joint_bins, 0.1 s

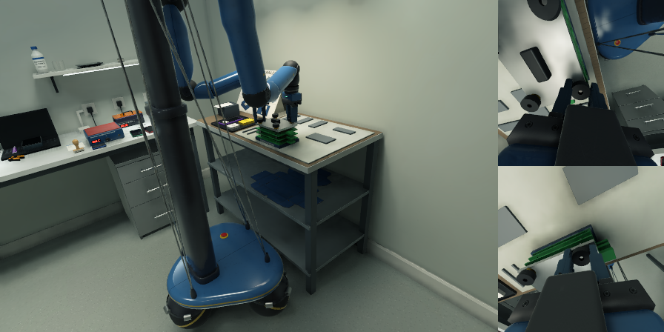R joints -24 7 96 0 -103 39, 445 -51 899, 0 0 -100, -25 -97 0, 31. L joints -29 -8 113 0 -104 -90, 344 68 898, 0 0 -100, -88 48 0, 31. Torso joints 778. Base. Camera -429 -992 1296, 49 76 -44, 81 -58 -10

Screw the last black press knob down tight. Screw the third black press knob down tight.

128 128 128 128 128 128 53 128 128 128 128 128 128 53 128 128 128 128
